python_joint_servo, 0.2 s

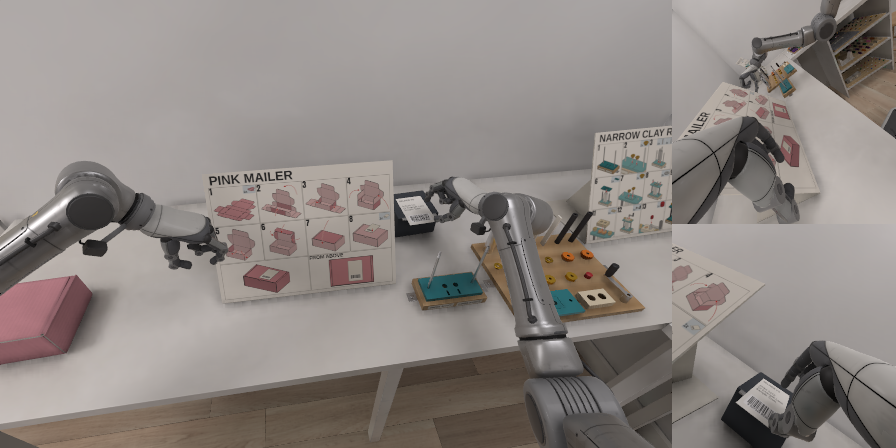R joints 35 13 -2 85 47 -55 -19, 803 -153 121, 36 40 -84, 75 42 51, 24, tips 14 22 134, 17 79 136, 7 47 81, -11 43 72. L joints 15 65 -9 125 86 -74 -26, 517 337 152, 5 2 -100, -40 92 0, 19, tips 16 -26 122, 17 -75 124, 7 -47 80, -11 -43 72. Torso joints 789. Base. Camera 138 13 644, 73 10 -67, 13 -99 0
right.servo_j([0.607, 0.234, -0.040, 1.483, 0.820, -0.954, -0.332])
right.gripper.move(0.024)
right.move_thumb(0.014, 0.022, 0.134)
right.move_index(0.017, 0.079, 0.136)
right.move_middle(0.007, 0.047, 0.081)
right.move_ring(-0.011, 0.043, 0.072)
left.servo_j([0.256, 1.131, -0.152, 2.178, 1.505, -1.284, -0.457])
left.gripper.move(0.019)
left.move_thumb(0.016, -0.026, 0.122)
left.move_index(0.017, -0.075, 0.124)
left.move_middle(0.007, -0.047, 0.080)
left.move_ring(-0.011, -0.043, 0.072)
torso.move(0.789)
base.move(0.000, 0.000, 0.000)

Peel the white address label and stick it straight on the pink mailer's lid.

right.servo_j([0.606, 0.234, -0.041, 1.480, 0.820, -0.951, -0.333])
right.move_index(0.016, 0.079, 0.136)
right.move_middle(0.006, 0.047, 0.080)
right.move_ring(-0.011, 0.044, 0.071)
left.move_thumb(0.015, -0.026, 0.122)
left.move_middle(0.007, -0.047, 0.081)
